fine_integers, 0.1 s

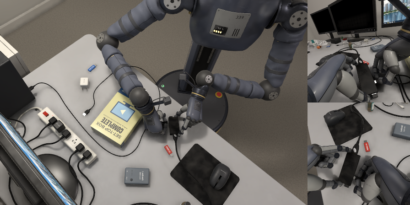R 416 -171 12, -47 45 -76, 88 19 -43, 0, tips 16 34 108, 19 54 108, 7 44 65, -10 42 58, -21 41 53. L 428 -119 35, 38 -44 -81, -92 -21 -32, 63, tips 13 8 123, 14 -94 126, 7 -45 63, -10 -43 56, -22 -42 51. Base. Camera 880 -230 1028, -48 0 -88, -14 99 7
41568,-17085,1246,-16555,-17905,-138,0,1629,3413,10780,1889,5426,10790,668,4382,6541,-1038,4226,5829,-2137,4071,5284,42786,-11919,3520,21913,-19216,9315,6277,1298,832,12332,1427,-9363,12584,661,-4528,6283,-989,-4284,5584,-2199,-4192,5094,0,0,0

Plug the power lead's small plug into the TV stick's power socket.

41522,-16975,1261,-16694,-18012,-581,0,1793,4258,10335,1984,4772,10527,668,4479,6393,-1001,4229,5713,-2132,4168,5177,42768,-11994,3530,21919,-19206,9347,4771,1608,-2409,12540,1630,-6461,12486,662,-4537,6285,-996,-4300,5550,-2164,-4198,5108,-2,0,-1
